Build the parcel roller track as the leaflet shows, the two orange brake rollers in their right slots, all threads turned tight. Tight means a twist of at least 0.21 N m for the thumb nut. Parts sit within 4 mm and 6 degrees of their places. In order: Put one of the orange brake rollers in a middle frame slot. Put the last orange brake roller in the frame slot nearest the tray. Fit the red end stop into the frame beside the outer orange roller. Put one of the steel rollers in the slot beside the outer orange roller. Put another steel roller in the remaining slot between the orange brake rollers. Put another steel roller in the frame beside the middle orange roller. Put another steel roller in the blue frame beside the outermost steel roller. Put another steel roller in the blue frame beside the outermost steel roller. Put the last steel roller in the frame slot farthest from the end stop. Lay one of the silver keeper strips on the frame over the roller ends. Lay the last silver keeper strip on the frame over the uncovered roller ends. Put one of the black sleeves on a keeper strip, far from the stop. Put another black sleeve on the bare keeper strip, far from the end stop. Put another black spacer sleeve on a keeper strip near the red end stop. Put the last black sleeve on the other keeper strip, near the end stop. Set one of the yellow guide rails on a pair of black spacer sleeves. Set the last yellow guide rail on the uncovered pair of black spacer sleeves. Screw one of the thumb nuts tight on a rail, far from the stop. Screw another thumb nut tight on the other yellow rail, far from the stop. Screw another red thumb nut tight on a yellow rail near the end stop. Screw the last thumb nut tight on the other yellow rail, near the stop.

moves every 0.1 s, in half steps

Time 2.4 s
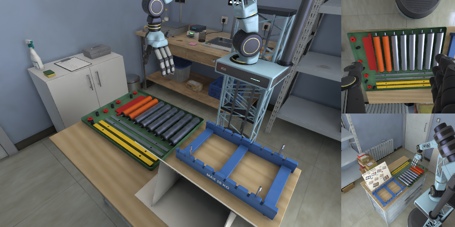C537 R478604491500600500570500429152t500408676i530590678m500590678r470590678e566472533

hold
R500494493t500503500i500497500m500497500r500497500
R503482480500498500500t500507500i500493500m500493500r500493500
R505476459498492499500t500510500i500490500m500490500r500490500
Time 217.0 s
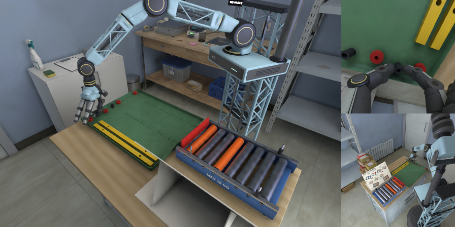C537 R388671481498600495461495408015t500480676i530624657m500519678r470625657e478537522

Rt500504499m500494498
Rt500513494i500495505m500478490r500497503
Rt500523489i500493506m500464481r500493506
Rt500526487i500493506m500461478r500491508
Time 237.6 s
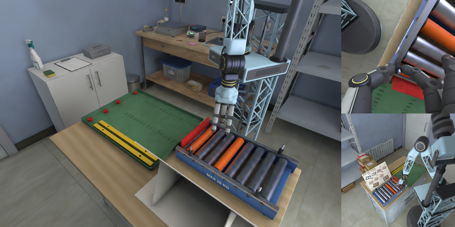C537 R561652440499600493473492404010t500483675i530601674m500516677r470603674e565472478

R500528500
R501516502
R502506500
hold
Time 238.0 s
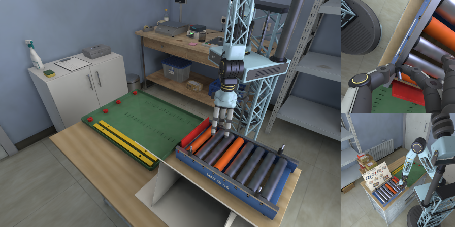C537 R561656440499600493473492404010t500483675i530601674m500516677r470603674e566475473

R500500500
Rt500519491i500499500m500468483r500504498
Rt500507498m500488496r500501499
Rt500499500i500501500m500500501r500499500
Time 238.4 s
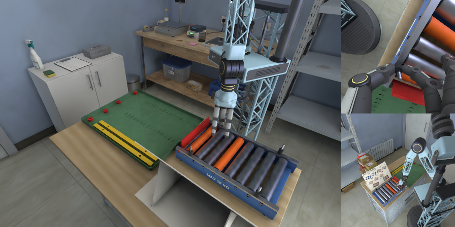C537 R561656439498600492473492404011t500482675i530600674m500517678r470604673e566474473

Rm500501500r500499501
Rr500496502
Rt500500499i500499500m500500499
Rt500498499i500502498m500502499r500501500
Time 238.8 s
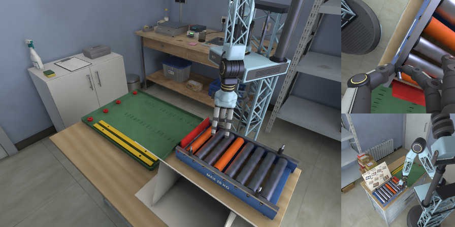C537 R561656439498600492473492404015t500481675i530601674m500519678r470600675e566474473

Rr500502499
Rt500498500
R500496500t500495500i500507496m500504500r500509495
R500490500t500495501i500513491m500504501r500515490
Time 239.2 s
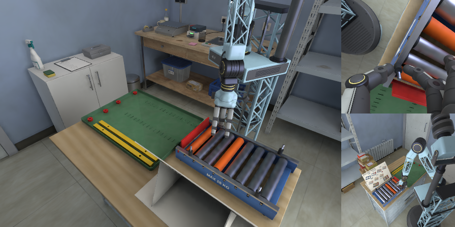C537 R561655439498600492473492404021t500477675i530607670m500522677r470606671e566474473

R501476502t500495501i500516489
R501458504i500513490r500511491
R500440506i500509493m500501500r500507494
R497430505500504500500t500498500i500505496m500502500
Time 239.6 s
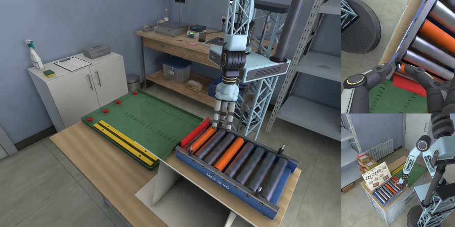C537 R561645440498600492473492404027t500474676i530623659m500524678r470617664e566468483

R477428502500520500500t500495500i500503497m500505500r500504497
R452434502500538498500t500492500m500508500r500505496
R427460504500556498500t500489500i500501498m500510500r500505496
R412486505502568499500t500488500i500503497m500511500r500505495
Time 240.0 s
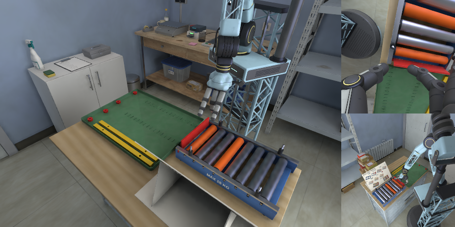C537 R549634441496600493443492418044t500465676i530620661m500533678r470621660e566462498

R405498501503572497500t500490500i500503497m500509500
R402500504500574498500i500503497m500506500r500504496
R401502508500574500500r500503497
R404500505500574500500i500503497r500503497
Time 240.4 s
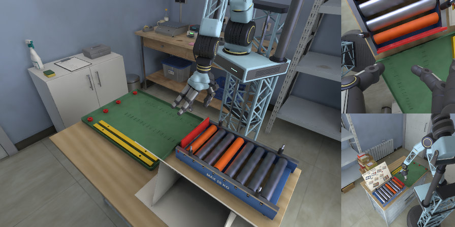C537 R528634442496600496408495461059t500458676i530619662m500540678r470620661e561464496

R404500503502574500500i500503497r500503497e473516483
R404500505502574500500i500506494r500503497e472518479
R402500506500574500500r500503497
R404500505500574500500r500503497
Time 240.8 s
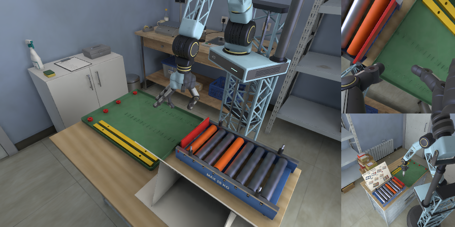C537 R507633443496600500401496517059t500457676i530618662m500540678r470618663e554468492

R404500505500574500500r500503497
R404500505500572500500
R404500505500572500500
R404500505500572502500
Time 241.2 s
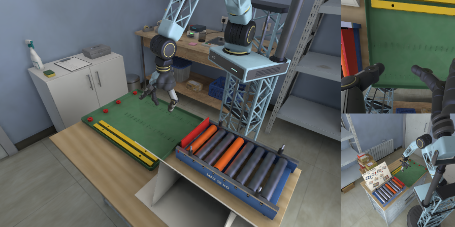C537 R486634444498600502425497567059t500457676i530619662m500540678r470616665e548473486

R404502505500572502500
R406500505498574501500
R403500507498574501500
R403500507498572501500
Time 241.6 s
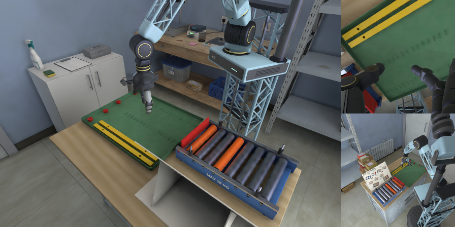C537 R465634445499600502473498596059t500457676i530619662m500540678r470616665e541481479

R404500505498572500500r500506495
R404500505498574500500
R403500507500574502500
R403504507500572502500r500505496
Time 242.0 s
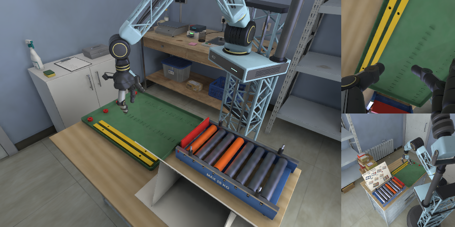C537 R444633446500600501529498596059t500457676i530619662m500540678r470618663e532492472

R410518506498568501500r500505496
R420538507498560501500r500505496
R447564505498540501500r500504496
R475582500500520502500
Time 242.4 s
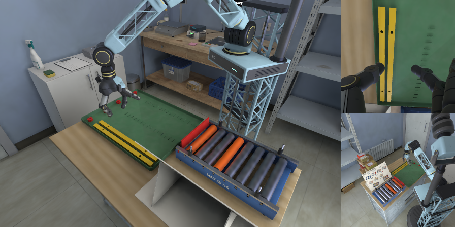C537 R430644447501600500562499578059t500457676i530619662m500540678r470622659e522506467

R491588502r500503497
R500582502
R502568500r500503497
R502548499r500504496
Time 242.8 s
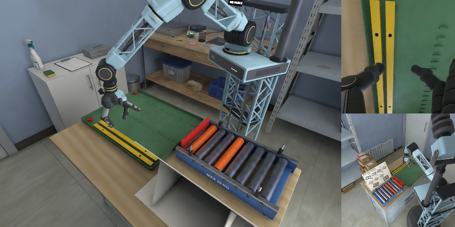C537 R429660447501600501563499577059t500457676i530619662m500540678r470621660e516516464

R502526500
hold
hold
hold
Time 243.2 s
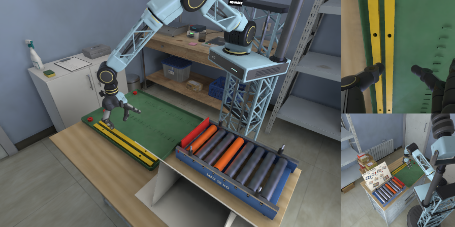C537 R429662447500600500563499577059t500457676i530619662m500540678r470621660e515518464

R517504490
R534510480
R547512471
R550514467500500502500
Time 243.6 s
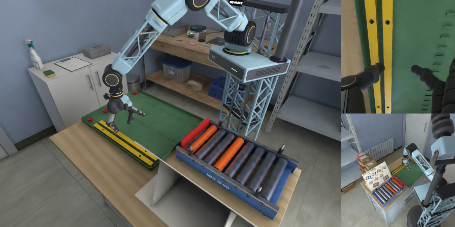C537 R437665442500600500563500577059t500457676i530619662m500540678r470621660e518517461

R551518468
R549520471
R530522481
R514524493
